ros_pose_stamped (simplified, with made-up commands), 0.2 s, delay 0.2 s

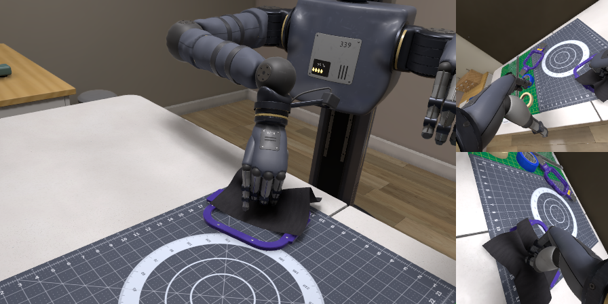R 563 77 702, -13 -6 -99, 88 45 -14, 0, tips 14 36 125, 21 48 125, 4 47 125, -12 47 121, -28 90 109. L 525 306 911, 0 0 -100, -100 0 0, 96, tips 15 12 123, 21 -106 124, 4 -106 125, -13 -107 122, -28 -104 102. Camera 1140 343 1103, -76 -48 -44, -56 83 6
right_pose: {position: {x: 0.5632, y: 0.0774, z: 0.7022}, orientation: {x: -0.521, y: -0.851, z: 0.061, w: 0.038}}
right_gripper: {position: 0.0000}
right_thumb: {thumb_x: 0.0143, thumb_y: 0.0363, thumb_z: 0.1248}
right_index: {index_x: 0.0211, index_y: 0.0481, index_z: 0.1249}
right_middle: {middle_x: 0.0041, middle_y: 0.0469, middle_z: 0.1255}
right_ring: {ring_x: -0.0122, ring_y: 0.0473, ring_z: 0.1211}
right_little: {little_x: -0.0279, little_y: 0.0901, little_z: 0.1089}
left_pose: {position: {x: 0.5254, y: 0.3063, z: 0.9111}, orientation: {x: 0.708, y: -0.707, z: 0.000, w: 0.000}}
left_gripper: {position: 0.0960}
left_thumb: {thumb_x: 0.0151, thumb_y: 0.0120, thumb_z: 0.1231}
left_index: {index_x: 0.0211, index_y: -0.1057, index_z: 0.1242}
left_middle: {middle_x: 0.0040, middle_y: -0.1062, middle_z: 0.1253}
left_ring: {ring_x: -0.0125, ring_y: -0.1069, ring_z: 0.1215}
left_little: {little_x: -0.0281, little_y: -0.1044, little_z: 0.1022}

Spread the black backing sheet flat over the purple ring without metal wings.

right_pose: {position: {x: 0.5665, y: 0.0787, z: 0.7001}, orientation: {x: -0.522, y: -0.853, z: 0.016, w: 0.009}}
right_gripper: {position: 0.0405}
right_thumb: {thumb_x: 0.0154, thumb_y: 0.0161, thumb_z: 0.1243}
right_index: {index_x: 0.0211, index_y: 0.0753, index_z: 0.1260}
right_middle: {middle_x: 0.0040, middle_y: 0.0743, middle_z: 0.1256}
right_ring: {ring_x: -0.0142, ring_y: 0.0746, ring_z: 0.1228}
right_little: {little_x: -0.0276, little_y: 0.0804, little_z: 0.1098}
left_pose: {position: {x: 0.5255, y: 0.3062, z: 0.9111}, orientation: {x: 0.708, y: -0.707, z: 0.000, w: 0.000}}
